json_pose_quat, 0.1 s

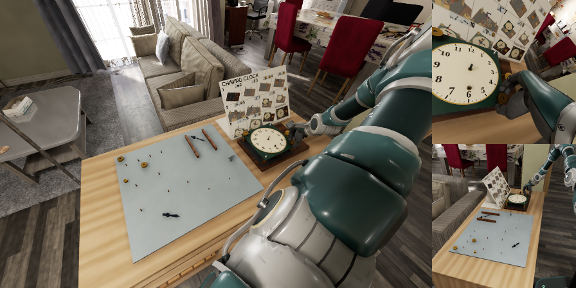R 185 -694 87, -1 1 -100, 60 -80 -1, 30, tips 15 24 125, 24 69 125, 6 69 125, -9 41 66, -21 39 60. Base. Head -49 47. Camera 103 -66 645, 45 -51 -73, -75 -66 0
{"arm": {"position": [0.185, -0.694, 0.087], "rotation": [0.007, -0.948, -0.317, 0.002], "gripper": 0.030, "thumb": [0.015, 0.024, 0.125], "index": [0.024, 0.069, 0.125], "middle": [0.006, 0.069, 0.125], "ring": [-0.009, 0.041, 0.066], "little": [-0.021, 0.039, 0.060]}, "base": [0.000, 0.000, 0.000], "head": [-0.849, 0.822]}

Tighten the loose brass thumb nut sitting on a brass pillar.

{"arm": {"position": [0.186, -0.695, 0.087], "rotation": [0.007, -0.933, -0.360, 0.002], "thumb": [0.016, 0.023, 0.125], "ring": [-0.010, 0.040, 0.065]}, "head": [-0.847, 0.822]}
